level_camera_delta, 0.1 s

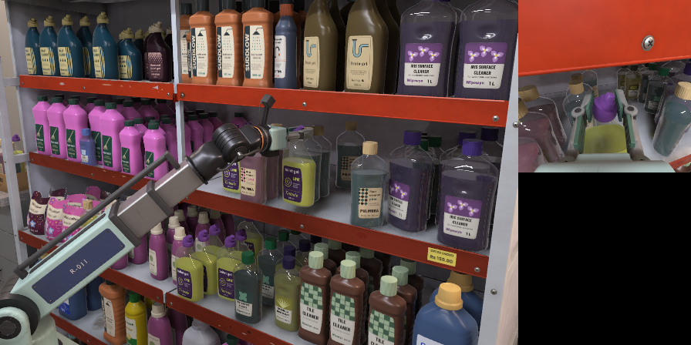R 111 211 1223, 78 0 63, 63 0 -78, 33. Base. Camera 1530, 0 25 97, 100 0 0

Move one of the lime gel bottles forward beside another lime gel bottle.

R419499493500493500467 B500500500
